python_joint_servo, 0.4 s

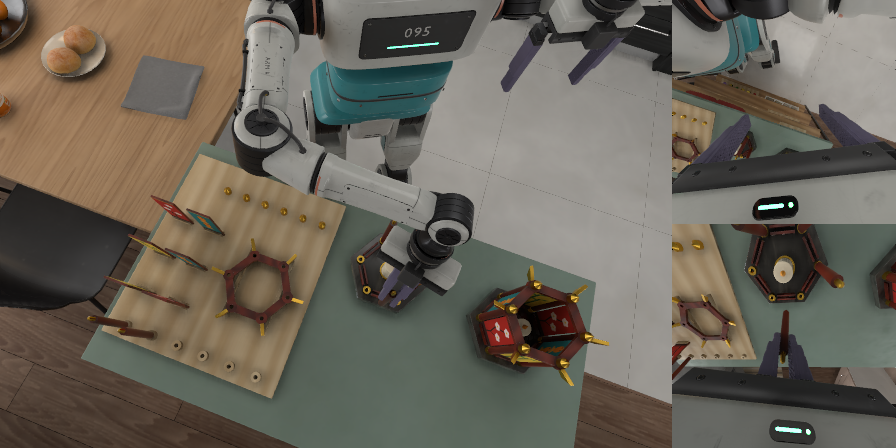R joints 98 13 -95 75 -101 93 -78, 579 -98 1007, 25 -23 -94, 66 75 -1, 15. L joints 125 61 -73 129 136 -112 81, 242 236 1183, 0 0 -100, 0 100 0, 128. Torso joints 390. Base. Camera 674 -260 1772, -32 10 -94, 16 99 5
right.servo_j([1.709, 0.233, -1.665, 1.315, -1.761, 1.626, -1.356])
right.gripper.move(0.015)
left.servo_j([2.184, 1.063, -1.282, 2.259, 2.378, -1.956, 1.409])
left.gripper.move(0.128)
torso.move(0.390)
base.move(0.000, 0.000, 0.000)

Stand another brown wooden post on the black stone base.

right.servo_j([1.676, 0.112, -1.676, 1.227, -1.776, 1.607, -1.317])
right.gripper.move(0.000)
left.servo_j([2.183, 1.064, -1.281, 2.259, 2.378, -1.956, 1.408])
